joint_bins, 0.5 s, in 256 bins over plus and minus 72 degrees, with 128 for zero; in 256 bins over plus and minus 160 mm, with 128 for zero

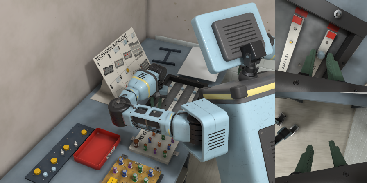R joints 114 55 -59 122 -85 112 8, 439 -261 143, 1 0 -100, 85 -52 1, 36. L joints 112 42 -77 106 82 -96 23, 516 195 31, 0 -1 -100, 62 78 -1, 25. Torso joints 285. Base. Camera -576 804 1025, 74 -34 -59, -42 -91 1

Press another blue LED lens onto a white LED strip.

128 128 128 128 128 128 128 83 135 143 133 136 138 122 122 59 128 128 128 128
